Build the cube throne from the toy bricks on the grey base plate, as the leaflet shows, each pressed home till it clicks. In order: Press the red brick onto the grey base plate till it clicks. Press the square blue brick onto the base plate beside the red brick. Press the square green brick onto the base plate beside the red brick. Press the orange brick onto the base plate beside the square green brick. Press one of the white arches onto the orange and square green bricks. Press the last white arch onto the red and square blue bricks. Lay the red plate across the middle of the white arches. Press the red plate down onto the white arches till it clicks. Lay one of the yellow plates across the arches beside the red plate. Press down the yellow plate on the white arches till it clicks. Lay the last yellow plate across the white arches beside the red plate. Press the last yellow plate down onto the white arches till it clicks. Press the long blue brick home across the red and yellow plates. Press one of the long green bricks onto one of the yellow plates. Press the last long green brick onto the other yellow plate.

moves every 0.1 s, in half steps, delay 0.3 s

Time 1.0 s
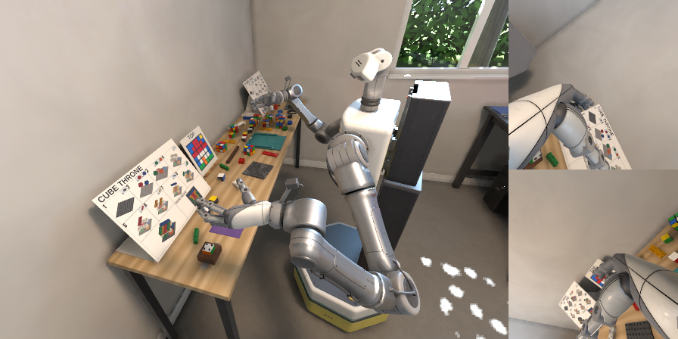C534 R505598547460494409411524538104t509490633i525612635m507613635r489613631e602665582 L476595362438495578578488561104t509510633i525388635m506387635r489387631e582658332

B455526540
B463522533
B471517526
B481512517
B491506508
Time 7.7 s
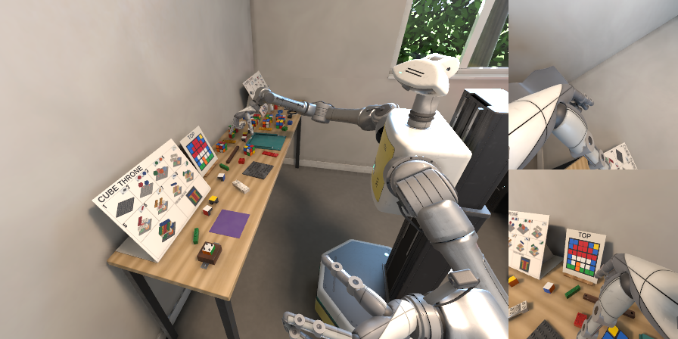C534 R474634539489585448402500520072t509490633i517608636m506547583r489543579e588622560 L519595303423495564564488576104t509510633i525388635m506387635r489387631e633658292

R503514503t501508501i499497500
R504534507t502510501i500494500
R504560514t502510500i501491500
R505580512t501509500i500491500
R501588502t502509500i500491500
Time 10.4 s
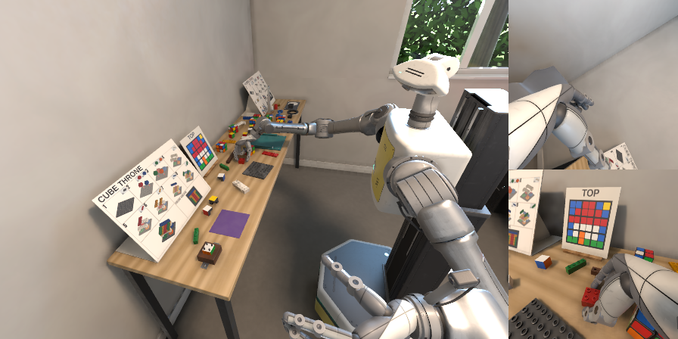C534 R472672531488585448403500522023t514523634i517576635m507547580r489543572e591643554 L519595303423495564564488576104t509510633i525388635m506387635r489387631e633658292

Rt501504500i500496500
Rt500508499i501492498r500500499
Rt502524493i504476491m500500497r500500497
Rt504538485i507463482
Rt505542482i508461480m500500496r500500497
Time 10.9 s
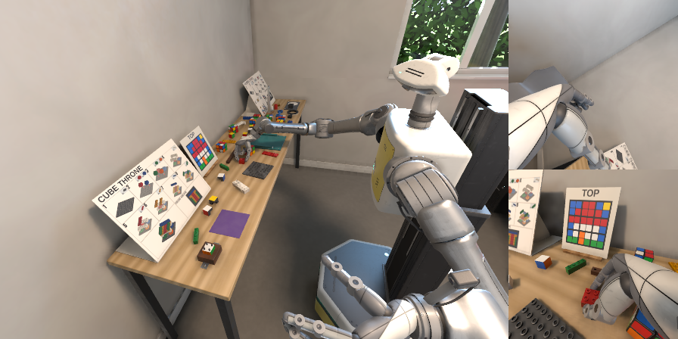C534 R472671531488585448403500522017t515526634i516571636m507547580r489543572e591643554 L519595303423495564564488576104t509510633i525388635m506387635r489387631e633658292

Rt505542481i508460479m500500497r500500497
Rt505542481m500500497r500500497
Rt505541482i508459479m500500497r500500497
Rt505541482m500500497r500501497
R502488501t505541482m500500497r500501497
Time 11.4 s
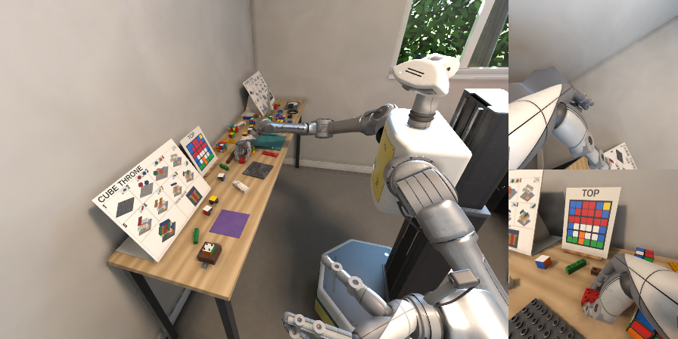C534 R472672531488585448403500522013t515529634i516570635m507547575r489543567e591643554 L519595303423495564564488576104t509510633i525388635m506387635r489387631e633658292

R502472501t505541482m500500497r500501497
R502448499t505541482m500500497
R506428493500502500500t505541482m500500497r500501498
R515420477500508500500t505541482m500501498
R526424455500514500500t505541482r500502499
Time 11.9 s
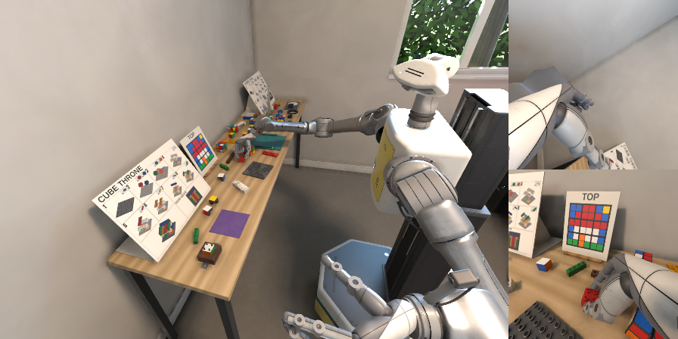C534 R472668531488585448403500522013t515529634i517570635m507548570r489545562e590642554 L519595303423495564564488576104t509510633i525388635m506387635r489387631e633658292

R538450434500520500500t505541482
R545480417500524500500t505541482
R546514415500524500500t505541482
R541538424498522499500t505541482e513550479
R527562450499516498500t505541482
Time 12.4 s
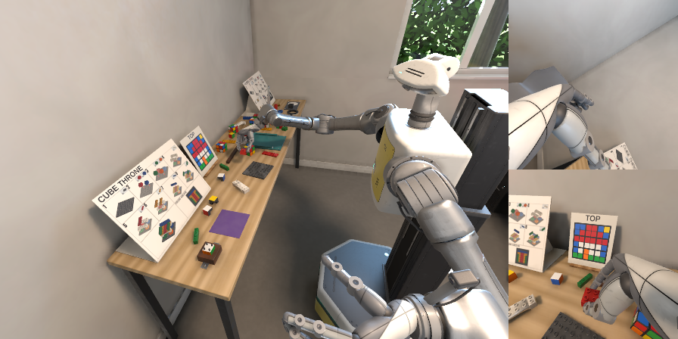C534 R478651520481585451406499534014t515529634i517570635m507548568r489547560e592639557 L519595303423495564564488576104t509510633i525388635m506387635r489387631e633658292

R514570473t505541481
R507556490500502500500t505541481
R505532497t505541481
R502514501t505541482
R502506501t505541482
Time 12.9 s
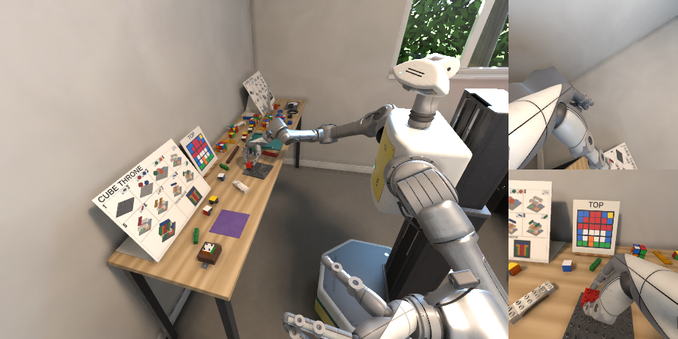C534 R485664506475585454412500548014t515529634i517570635m507549568r489547560e596651552 L519595303423495564564488576104t509510633i525388635m506387635r489387631e633658292

Rt505541482
Rt505541482
Rt505541482
Rt505541482
Rt505541482
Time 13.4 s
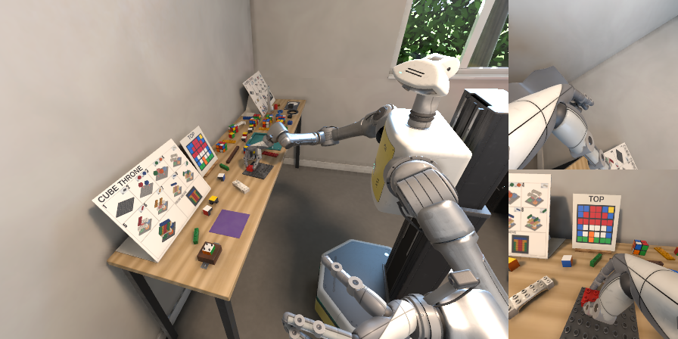C534 R485667506475585454412500548014t515529634i517570635m507549568r489547560e598654551 L519595303423495564564488576104t509510633i525388635m506387635r489387631e633658292

Rt505541482
Rt505541482
Rt505541482
R501500502t505541482
R499500502t505541482
R498502499t505541482
R496502499t505541481
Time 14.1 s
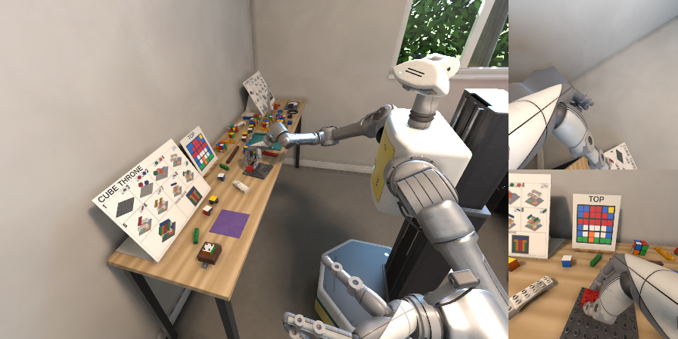C534 R485667506475585454412500548014t515529634i517570635m507549568r489547560e598654551 L519595303423495564564488576104t509510633i525388635m506387635r489387631e633658292

R498502499500502500500t505541481
R500502500t505541482
R502504501t505541482
R502504501t505541481
R499508502t505541482
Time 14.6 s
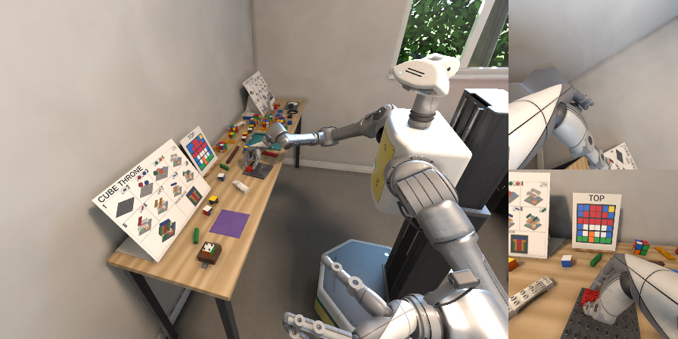C534 R484668506474585454412500548014t515529634i517570635m507549568r489547560e597655550 L519595303423495564564488576104t509510633i525388635m506387635r489387631e633658292

R499512502t505541482
R502518501t505541481
R502522501t505541481
R502526501t505541482
Rt505541482
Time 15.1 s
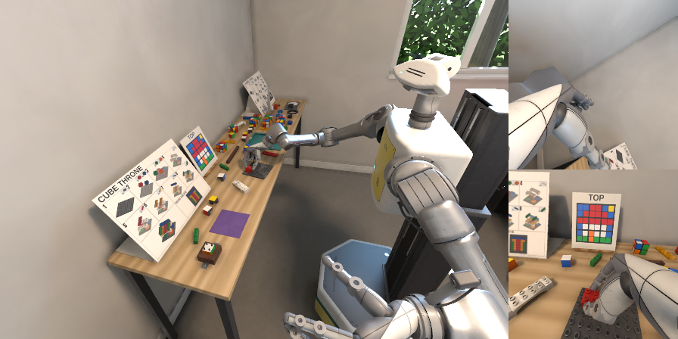C534 R484669506474585454413499549014t515529634i517570635m507549568r489547560e597655549 L519595303423495564564488576104t509510633i525388635m506387635r489387631e633658292

Rt505541482
R501520502t505541482
R501514502t505541482
Rt505541482
Rt505541482
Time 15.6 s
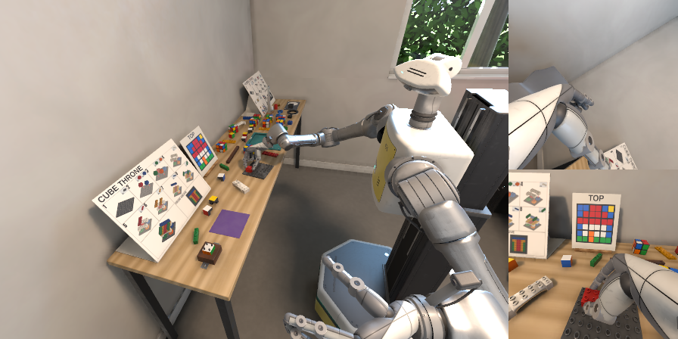C534 R484669506473585454413499549013t515530633i517570635m507549568r489547560e598656549 L519595303423495564564488576104t509510633i525388635m506387635r489387631e633658292

Rt505541482
Rt505541482
R502512501t505541482
R502504501t505541482
R502496501t505541482
R504496501t505541482
R506496500501502502500t505541482
Rt505541482
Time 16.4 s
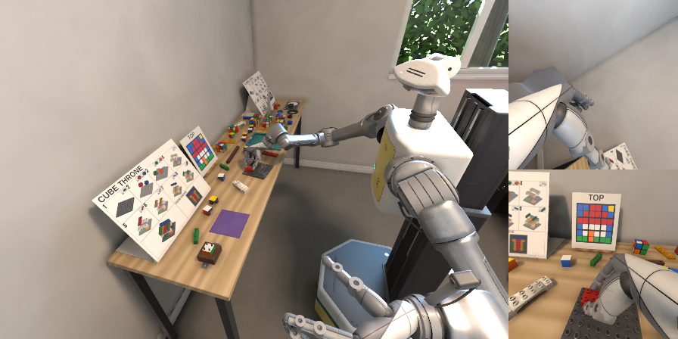C534 R484669506474585454413500549014t515530633i517570635m507549568r489547560e597655549 L519595303423495564564488576104t509510633i525388635m506387635r489387631e633658292

R504500499t505541482
R501504502t505541482
R499506502t505541482
R499508502t505541482
R502514501t505541482
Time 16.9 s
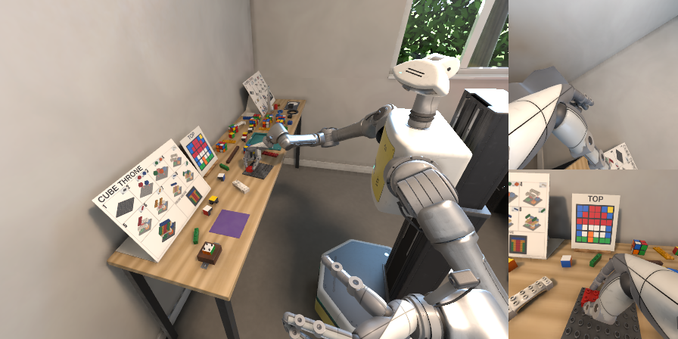C534 R484668506473585455413499550014t515530633i517570635m507549568r489547560e598656549 L519595303423495564564488576104t509510633i525388635m506387635r489387631e633658292

R502518501t505541482
R502520501t505541482
R502516501t505541482
Rt505541482
R501510502t505541482
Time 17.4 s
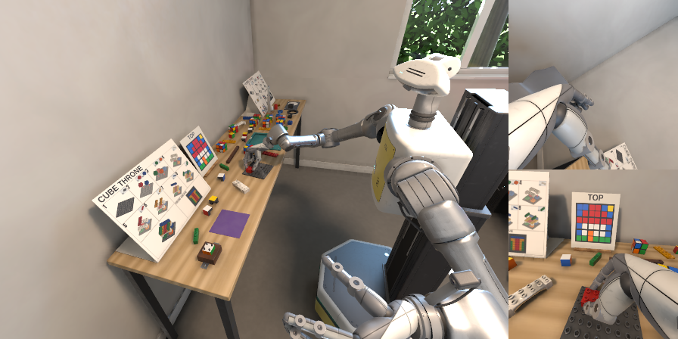C534 R484670506473585455413498550014t515530633i517570635m507549568r489547560e598657549 L519595303423495564564488576104t509510633i525388635m506387635r489387631e633658292

R502506501t505541482
R502504501t505541482
Rt505541482
Rt505541482
Rt505541482
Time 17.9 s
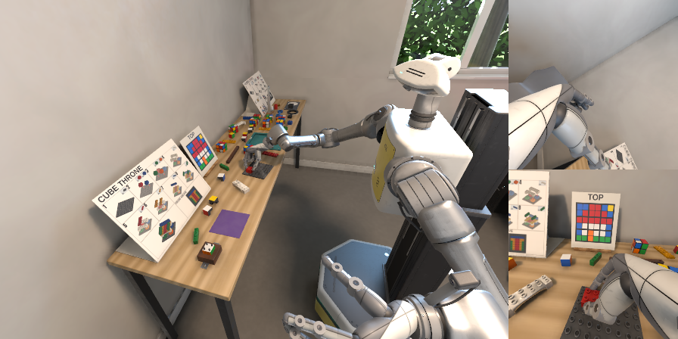C534 R484670506473585455413499550014t515530633i517570635m507549568r489547560e598657549 L519595303423495564564488576104t509510633i525388635m506387635r489387631e633658292

Rt503532488i505467486
Rt501511497i502488497
R502502501t500499500i499500500
Ri499501500
R502498501
R504486501t500500499i500501500
R503466503t500498500i501502500e492480512
R506438508500502500500t499494500i500507500m500499503r500499503e488466519
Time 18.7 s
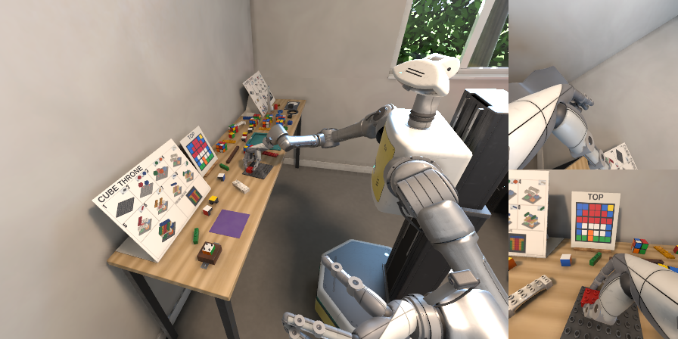C534 R484670506473585455413499550017t515527634i517572635m507549568r489547560e598657549 L519595303423495564564488576104t509510633i525388635m506387635r489387631e633658292

R513416518500506500500t499491501i500510500m500499506r500497506e489458524
R529422544498514501500t498491500i499511500m500500506r500497507e514464531
R546444570498520501500t499493500m500500507r500498507
R558472588498526501500m500500506
R562490595498528501500t500499500r500500503
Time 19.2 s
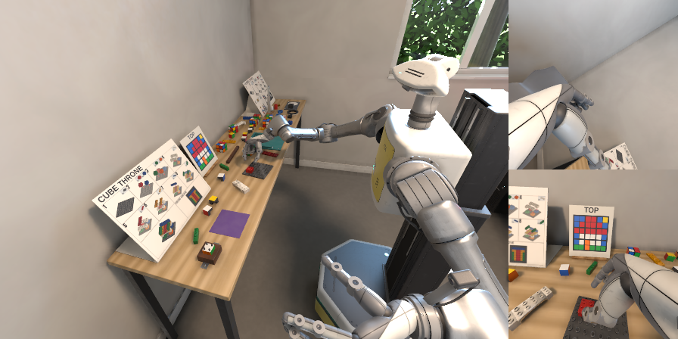C534 R486656509471585456415499553029t514520634i517581636m507547572r489545565e596650552 L519595303423495564564488576104t509510633i525388635m506387635r489387631e633658292

R563500598498528501500m500500502
R563500598498528501500
R564500596498530501500
R561502597499530502500e576488518
R561502597499528502500
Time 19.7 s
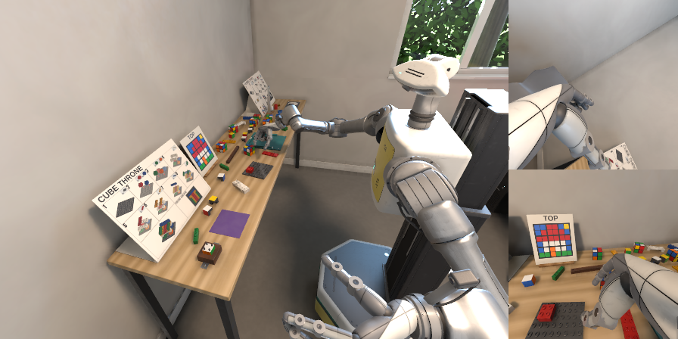C534 R501650533460583462430499572036t513515634i516586635m507547580r489543571e613647561 L519595303423495564564488576104t509510633i525388635m506387635r489387631e633658292

R564500596499528502500
R564500596498530501500
R562502595500530500500
R562502595500530500500
R562500595499530502500e557492498
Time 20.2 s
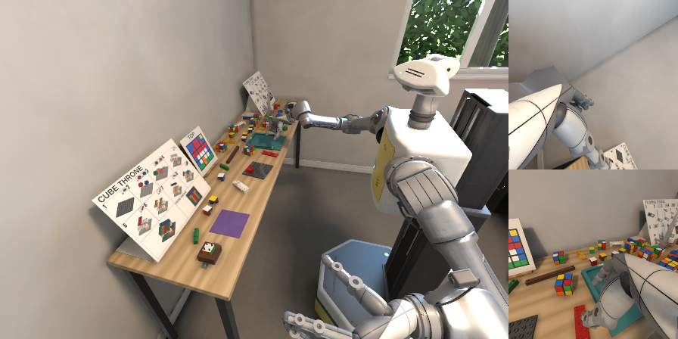C534 R517650559449582473451499587035t513515634i516586635m507547580r489543571e634645565 L519595303423495564564488576104t509510633i525388635m506387635r489387631e633658292

R561500597499530502500e553492497
R562500595499530502500e543494496
R562502595499530502500e541498495
R562502595501530502500e535500494
R560500595501530502500e529500494
